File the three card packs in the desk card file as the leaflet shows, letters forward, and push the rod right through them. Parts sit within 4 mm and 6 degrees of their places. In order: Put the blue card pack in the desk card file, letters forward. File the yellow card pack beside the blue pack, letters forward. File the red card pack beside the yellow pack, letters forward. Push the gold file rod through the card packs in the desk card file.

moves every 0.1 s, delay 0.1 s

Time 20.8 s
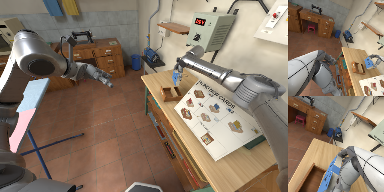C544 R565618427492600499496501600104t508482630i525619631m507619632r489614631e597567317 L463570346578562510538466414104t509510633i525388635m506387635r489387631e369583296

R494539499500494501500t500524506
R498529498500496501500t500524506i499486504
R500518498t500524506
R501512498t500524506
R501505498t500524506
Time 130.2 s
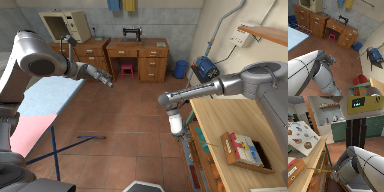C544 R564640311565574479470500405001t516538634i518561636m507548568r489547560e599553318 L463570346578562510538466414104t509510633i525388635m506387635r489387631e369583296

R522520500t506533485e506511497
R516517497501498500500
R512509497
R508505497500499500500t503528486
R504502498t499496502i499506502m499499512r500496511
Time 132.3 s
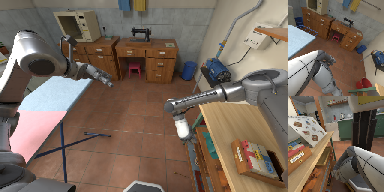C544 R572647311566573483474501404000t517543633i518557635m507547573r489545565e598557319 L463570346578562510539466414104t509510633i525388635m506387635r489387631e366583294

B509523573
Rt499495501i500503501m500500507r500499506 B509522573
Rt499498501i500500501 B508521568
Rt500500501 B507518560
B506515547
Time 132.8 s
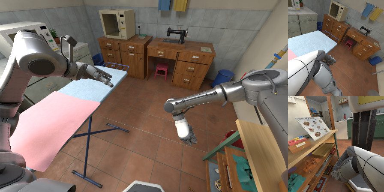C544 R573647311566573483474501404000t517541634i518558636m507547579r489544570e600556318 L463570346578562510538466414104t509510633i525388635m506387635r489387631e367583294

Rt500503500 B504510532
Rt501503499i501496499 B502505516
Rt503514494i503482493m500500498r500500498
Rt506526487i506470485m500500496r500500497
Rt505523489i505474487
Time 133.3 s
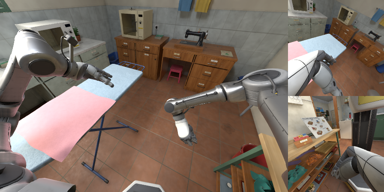C544 R573647311566573483474501404000t517544634i518555635m507547579r489544570e603557316 L463570346578562510538466414104t509510633i525388635m506387635r489387631e370583297

Rt503514494i503484493m500500497r500500497
Rt501505498i502494498m500500497r500500497
Rt500500499i501499499m500500497r500500497
Rt500500499m500500497r500501497
Ri500499499m500500497
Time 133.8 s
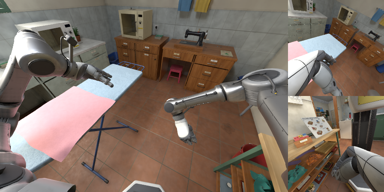C544 R573647311566573483474501404000t517542633i519555635m507548574r489544565e603557316 L463570346578562510538466414104t509510633i525388635m506387635r489387631e369583297

Rm500500499
Rr500500501
R499504497t500501500i500499500m500500501 L504498502
R497514493500502501500t499494501i499506502m500500503r500500503 L513495509499498502500
R495526489500505501500t498486501i498516502m500500506r500499505 L524492517498496503500
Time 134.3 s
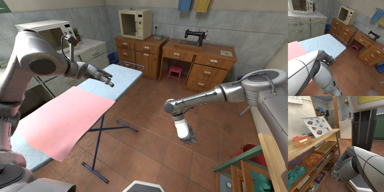C544 R572649310565573482473501404000t517541633i519557636m507547573r489544565e603559316 L465569348577563511539466415104t509510633i525388635m506387635r489387631e372582300

R495537485501506501500t497484501i497519500m500500507r500499506 L534488525498494504500
R498545481501507502500i498515499e499532495 L540486530498493505500e537468549
R502548476501507502500t499495500 L543484532498493505500e540459546
R508548474501508502500 L543484532498493505500e540456540
R515546472501507502500 L542484532498492506500e543455536
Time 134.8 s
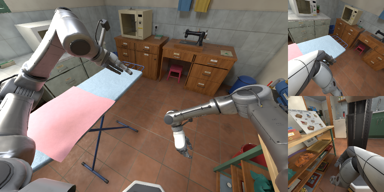C544 R571672299561574474461500408020t515526634i516576636m507548580r489543571e603575313 L484563364570570515551466421104t509510633i525388635m506387635r489387631e390564323

R521544473501507503500 L542485532498492506500e545455531
R525541473502506503500t500501500 L543485534498492505500e547458526
R528537474502506502500 L543484534498492505500e551466523
R531536473501506502500 L542484533498493505500e554465519
R535535472501506502500 L542485533498493505500e556468515
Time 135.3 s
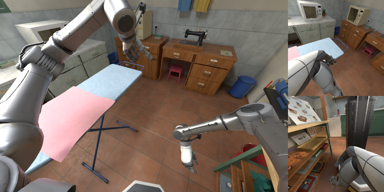C544 R584694286556577468450500413019t515527634i516576636m507548580r489543571e612588302 L505556382560577520565468431104t509510633i525388635m506387635r489387631e415543337

R537534472501505501500 L542485534498492505500
R538531473501505501500 L543485534498492505500
R538530474501505501500 L544485535498492504500
R539528475502504501500 L543485535499492504500
R540526475502504501500e513513478 L541486534499493504500
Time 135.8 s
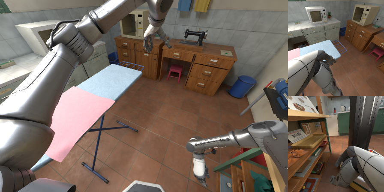C544 R604711272551578464442500418019t515527634i516576636m507548580r489543571e622597289 L527549401550584523576471442104t509510633i525388635m506387635r489387631e448529339

R537523477501504501500e510512481 L537487530499493504500
R531519481e506511484 L530489524499494503500
R521513486501501500500 L520493516500496502500
R510505493501501500500 L508497508501498501500
hold
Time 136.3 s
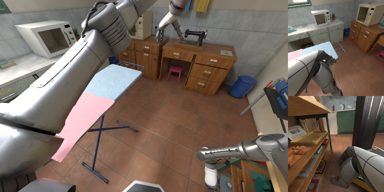C544 R617720264548579462438500421019t515527634i516576636m507548580r489543571e625601282 L541544413542587524582474449104t509510633i525388635m506387635r489387631e477519331

hold
hold
hold
hold
R499499499 L498499496
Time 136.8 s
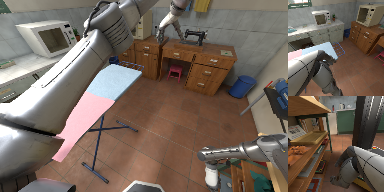C544 R618720264548579462438500421019t515527634i516576636m507548580r489543571e625601281 L541545413542587525582474449104t509510633i525388635m506387635r489387631e477519331

hold
R498499500
hold
hold
hold
R499499499
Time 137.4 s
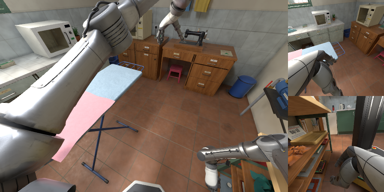C544 R617720264548579462438500421019t515527634i516576636m507548580r489543571e625601281 L541545413543587525582474449104t509510633i525388635m506387635r489387631e477519332

R499502499e498504501 L498502498e504504499
R499505499e498508501 L498506498e504508499
R499509499e499512501 L498510498e505512498
R500512500e499515501 L498512498e505514498
R500516500e499518501 L498515498e505517498
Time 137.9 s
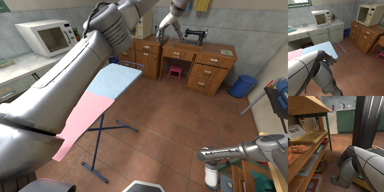C544 R617720264548579462438500421019t515527634i516576636m507548580r489543571e625601282 L540545412543587525582474449104t509510633i525388635m506387635r489387631e477520332

R500518500e499521500 L498518498e504520498
R499522499e498525500 L498522498e504523499
R499524499e497527500 L498525498e503525500
R499527499e495529500 L498528498e502527501
R499525500e496528500 L498526499e503525500
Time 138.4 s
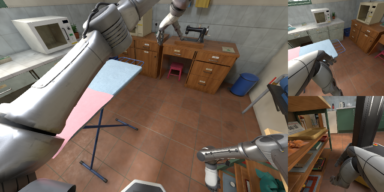C544 R617721264548579462438500421019t515527634i516576636m507548580r489543571e624602282 L540546412543587525582474449104t509510633i525388635m506387635r489387631e476520332

R499522500e498524500 L499522499e505523499
R500519499e499522500 L499519498e505521498
R500519499e499522500 L498520497e504521499
R499520499e499523500 L498521498e503522499
R499520500e499523501 L498520499e505522498
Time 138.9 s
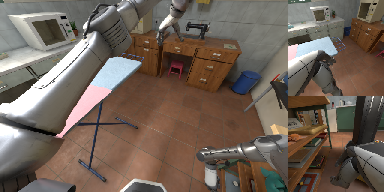C544 R617722264548579462438500421019t515527634i516576636m507548580r489543571e624603281 L541546412543587525582474449104t509510633i525388635m506387635r489387631e476521333

R499520500e499523501 L498521499e505522498
R500521500e499524500 L498521498e504523499
R500521499e499524500 L498521498e504523499
R499521499e498524500 L499521498e504523499
R499520500e498523501 L499521499e504522499
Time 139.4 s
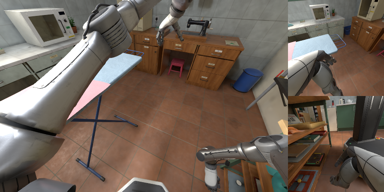C544 R617722264548579462438500421019t515527634i516576636m507548580r489543571e624603281 L541546413543587525582474449104t509510633i525388635m506387635r489387631e476521332

R499520500e498522500 L498520499e504521499
R500520500e499522500 L498520498e504521499
R500519499e499522500 L498519498e504521498
R500519499e499522501 L499519498e504521498
R500519500e499522501 L499519499e504521499
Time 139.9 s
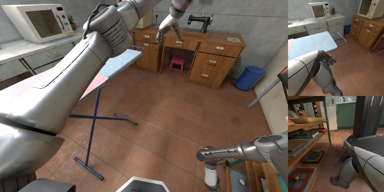C544 R617722264548579462438500421019t515527634i516576636m507548580r489543571e624603282 L541546413543587525582474449104t509510633i525388635m506387635r489387631e476521332

R499520500e498522500 L498520499e504522499
R499519499e499522500 L498520499e503521499
R499519499e499522500 L498520498e503521499
R500519500e499522500 L499519498e504521499
R500519500e499522500 L499519498e504521499
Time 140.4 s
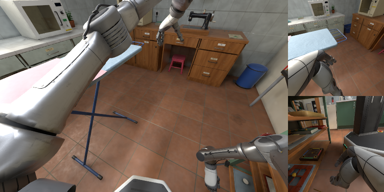C544 R617722264548579462438500421019t515527634i516576636m507548580r489543571e624603282 L541546413543587525582474449104t509510633i525388635m506387635r489387631e476521333

R500519499e499521501 L499519499e504520499
R500519499e499521501 L498519499e504520499
R499520500e499523500 L498520498e503522499
R499520500e499524500 L498521498e503523499
R500521500e499523500 L499521499e504523499
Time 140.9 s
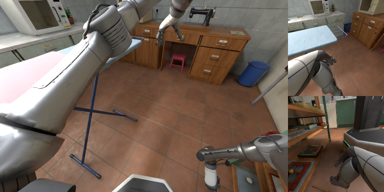C544 R617722264548579462438500421019t515527634i516576636m507548580r489543571e624603282 L541546413543587525582474449104t509510633i525388635m506387635r489387631e476521333

R500520500e498523500 L499520499e504522499
R500518499e499521500 L499519499e504520499
R500518499e499520501 L498518498e503519499
R500519500e499522501 L498519498e503521499
R499520500e499523500 L498520499e504522499
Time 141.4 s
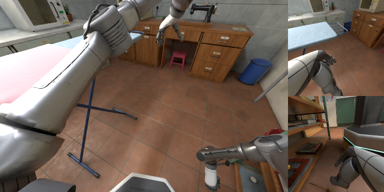C544 R618722264548579462438500421019t515527634i516576636m507548580r489543571e624603282 L541546413543587525582474449104t509510633i525388635m506387635r489387631e476520333

R499520500e499523500 L499521499e504522499
R500520499e499523500 L499520499e504522499
R500520500e499523500 L499520499e503522499
R500519500e499522500 L499520498e503521499
R499518500e500521501 L499518498e504520498
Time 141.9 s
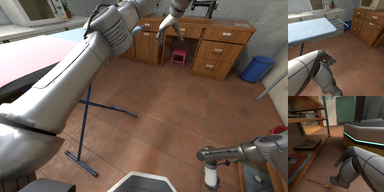C544 R617722264548579462438500421019t515527634i516576636m507548580r489543571e624603282 L541546413543587525582474449104t509510633i525388635m506387635r489387631e477520333

R500515500e502518501 L498514499e506519497
R500512499e502515501 L498511499e506515497
R500508499e500511501 L499508499e504510498
R500504500e498507500 L499505498e503506499
hold
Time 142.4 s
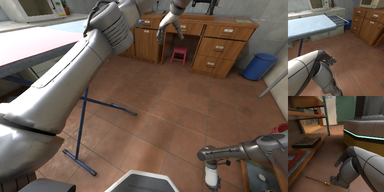C544 R617720264548579462438500421019t515527634i516576636m507548580r489543571e625601282 L541544413543587525582474449104t509510633i525388635m506387635r489387631e477519332

hold
hold
R502507498
R506516496
R508523494
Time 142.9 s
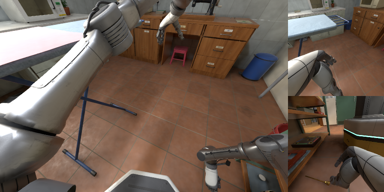C544 R619723263548579462438500421019t515527634i516576636m507548580r489543571e624604281 L541545413543587525582474449104t509510633i525388635m506387635r489387631e477519332

R509526494
R510527494
R510527494
R507523495
R505518496
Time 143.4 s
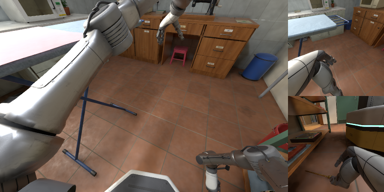C544 R623737261548579461438499422019t515527634i516576636m507548580r489543571e616617276 L541545413543587525582474449104t509510633i525388635m506387635r489387631e477519332

R503514498
R502513498
R501512499
R502511498
R502509499
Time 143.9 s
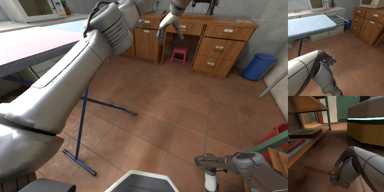C544 R625744260548579462438500421019t515527634i516576636m507548580r489543571e608626272 L541545413543587525582474449104t509510633i525388635m506387635r489387631e477519332

R500507499
hold
hold
Rt500500501
hold
hold
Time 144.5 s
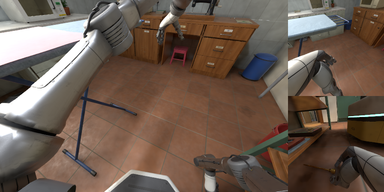C544 R625746260549579462438500421018t515528634i516576636m507548580r489543571e605628272 L541545413543587525582474449104t509510633i525388635m506387635r489387631e477519332

hold
Rt500499500
Rt500498500
R500501499500500501500
hold
R500502498
R500503497t499497501i500499500
hold
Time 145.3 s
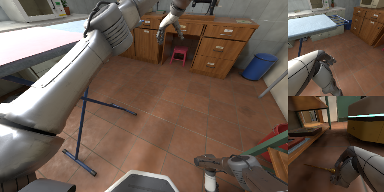C544 R626746260548579462438501421017t515529634i516577636m507548580r489543571e605628272 L541545413543587525582474449104t509510633i525388635m506387635r489387631e478519332

Rt499496502i500498500
hold
Rt499495501
hold
R500504497499500502500t499494501i500501500
Rt499493501i500501500
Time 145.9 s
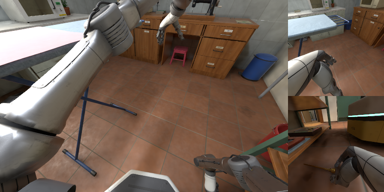C544 R626746260549579463438501421016t515529634i516575636m507547580r489543571e606628272 L541545413543587525582474449104t509510633i525388635m506387635r489387631e478519332

hold
R499503496t499496501i499497500
Rt500501501i500495500
R500502498i500494500
R500502498t500503501i500493500
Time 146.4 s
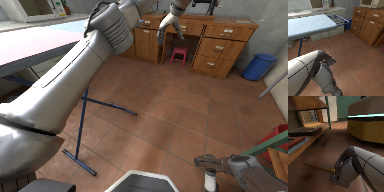C544 R626746260548579463438501421016t515529634i516574636m507547580r489543571e606628272 L541545413543587525582474449104t509510633i525388635m506387635r489387631e478519332

Rt500503500i500492499
Rt501503500i501493499
Rt501504500i501493500
hold
Rt500504500i500495500
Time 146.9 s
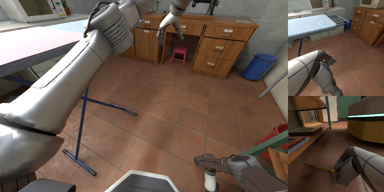C544 R626746261548579463438501421007t515532634i517563636m507547580r489543571e606628272 L541545413543587525582474449104t509510633i525388635m506387635r489387631e478519332

Rt501505500i501493500
Rt501506500i500498500
Rt501509498i502491497r500500499
R499502496t502517494i503483492m500500496r500500497
R499500496t502524491i504477489
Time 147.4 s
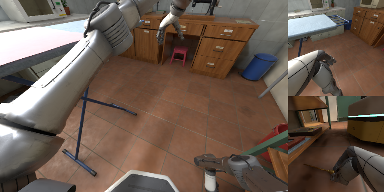C544 R626746261548579463438501421005t516533635i518559636m507547580r489544571e606628272 L541545413543587525582474449104t509510633i525388635m506387635r489387631e478519332

R498496496t503524491r500500497e502497503
R497493497t503526491i503481491m500500497r500500497e506493506
R496489501t502522493i502483493m500500497r500500497
R493487503t502519495i501485494m500500497r500501497
R489487506t501512497i500491497m500500497r500501497
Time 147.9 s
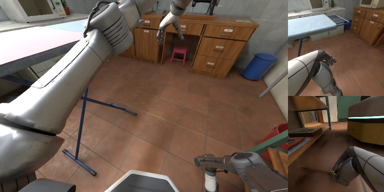C544 R624743260548580462438500421003t516534634i519559636m507548574r489544566e610623274 L541544413543587525582474449104t509510633i525388635m506387635r489387631e477519332

R485488507t501510497m500500497r500501497
R484488508t501511497i502489496m500500497r500501497
R486490506t501510498m500500497
R490492504
R495495502t501511497m500501498r500501499
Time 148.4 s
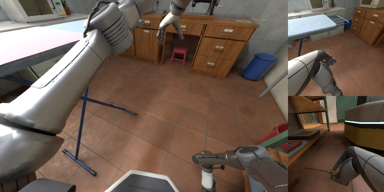C544 R617738263547580462438499421004t516533634i518559636m507548569r489545561e613618278 L541544413543587525582474449104t509510633i525388635m506387635r489387631e477519332

hold
hold
R495495503
R490491508
R486486512
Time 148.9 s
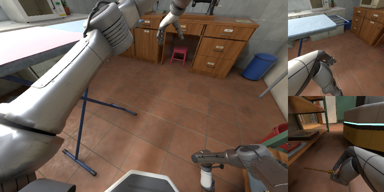C544 R615736265547580462438499421004t516533634i518559636m507549568r489546561e613616279 L541544413543587525582474449104t509510633i525388635m506387635r489387631e477519332

R483483514
R481481516e498487516
R479481517
R476482519
R474484521
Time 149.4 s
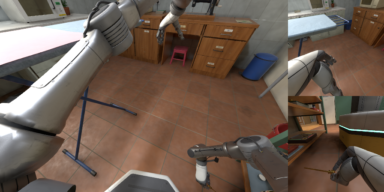C544 R606728272547580462438499421004t516533634i518559636m507549568r489546561e613610287 L541545413543587525582474449104t509510633i525388635m506387635r489387631e477519332

R471485525
R468486526500501500500
R467487527e478498518
R466488527500501500500e476498518
R466487528500501500500e475499517
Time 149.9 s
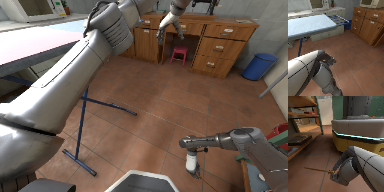C544 R590721286547580462438500422004t516533634i518559636m507549568r489546561e605607295 L541545413543587525582474449104t509510633i525388635m506387635r489387631e477519332

R466487528e475500515
R466487528500501500500e474500514
R466488527e473501513
R466487528500501500500e471501513
R466487528e469501511
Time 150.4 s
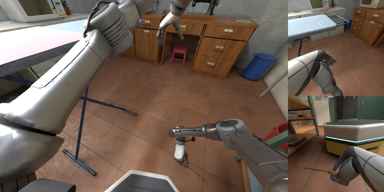C544 R572715300546580461436499423004t516533634i518559636m507549568r489546561e592606303 L541544413543587525582474449104t509510633i525388635m506387635r489387631e478519332

R467487527e468500510
R469489525500501500500e466501508
R474491521
R480492516 L499499499
R490495508
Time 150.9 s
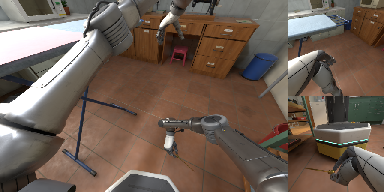C544 R556709313545580460435499424004t516533634i518559636m507549568r489546561e577607307 L541545412543587525582474449104t509510633i525388635m506387635r489387631e478519332

R497498503501500500500
hold
R500499499
hold
hold
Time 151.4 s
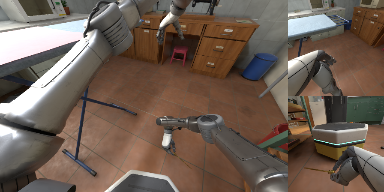C544 R555709314545580461435499424004t516533634i518559636m507549568r489546561e577606307 L541545413543587525582474449104t509510633i525388635m506387635r489387631e478519332

R500495500t502513496i502487495
R500491500t502516496i502484494
R500485500t502516495
R501480500500499499500t502516495
R501473500499497499500t502516495e511480509
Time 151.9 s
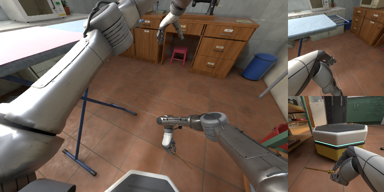C544 R555704315546580462436500423004t516534634i517559636m507549568r489546561e581602309 L541545413543587525582474449104t509510633i525388635m506387635r489387631e478519332

R501466500499495498500e510476511
R500457500498493497500t502517495i503482493e509470513
R500451500497492496500t502521493i504479490e508468513
R500449500497491496500t503524491i505476488e505467513
R500449500497490496500t503527490i505473487e502467512
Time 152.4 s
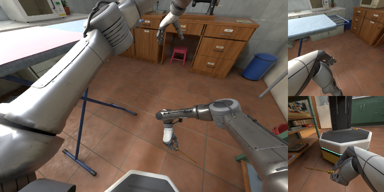C544 R555682315554577466446501416003t516534634i518558635m507549568r489546561e587585315 L541544413543587525582474449104t509510633i525388635m506387635r489387631e478519332

R500449499497490496500t504531488i506471485e500467511
R501449499497491495500t504534486i507468483e499468510
R500449500497491495500t504533486e498470508
R500450500497490496500t504533485i507468482e497470507
R500451500497490496500t504533486e497469506
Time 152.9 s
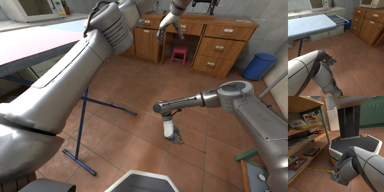C544 R556656315564572475463501407003t516535634i518559635m507549568r489546561e589567320 L541545413543587525582474449104t509510633i525388635m506387635r489387631e478519332

R500453499497491495500t504533486e494469506
R500460500497493496500t504532486
R500469500498495497500t504533486
R501483500499497498500t504533486
R500493500t503530488i506470484
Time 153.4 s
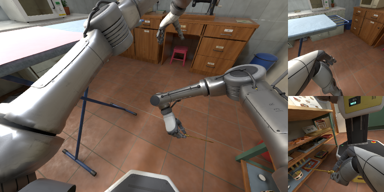C544 R557638315571568481474500403003t516535634i518558635m507549568r489546561e588555322 L541544413543587525582474449104t509510633i525388635m506387635r489387631e478519332

Rt502522493i504478490m500500499r500501499
Rt501515496i503484494
Rt501515496
Rt501516495
Rt501516495
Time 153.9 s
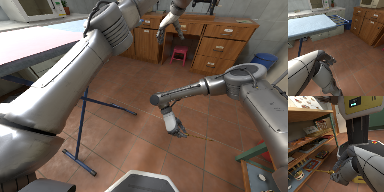C544 R557638315571568481474499403004t516533635i519558636m507549567r489547560e587555322 L541544413543587525582474449104t509510633i525388635m506387635r489387631e478519332

R500498499t501516495m500500501 L499497499
R500495499t501516495e498497500 L499494499e503497500
R500491499t502516495e498493501 L499491498e502493500
R499487500t502516495e498490501 L499488498e502489500
R499484499t502516495e498488500 L499485499e503486499
